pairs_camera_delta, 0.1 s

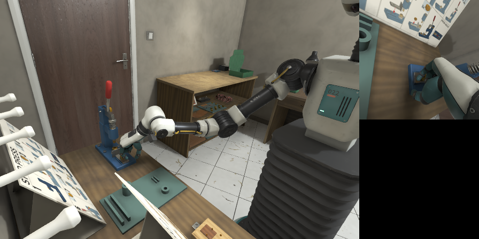R -215 164 823, -10 83 54, -98 3 -22, 16, tips 14 22 124, 16 63 124, 6 43 74, -10 40 66, -21 39 60. Base. Camera 559, 7 -90 -42

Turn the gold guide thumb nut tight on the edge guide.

position x=-17 y=+6 z=-9 rotation rx=+0.1 ry=-0.1 rz=+0.0 grip=+7 thumb thumb_x=+0 thumb_y=+0 thumb_z=+0 index index_x=-1 index_y=+15 index_z=+2 middle middle_x=+0 middle_y=+0 middle_z=+0 ring ring_x=+0 ring_y=+0 ring_z=-1 little little_x=+0 little_y=+0 little_z=+0 | base forward=+0 left=+0 turn_left=+0.0
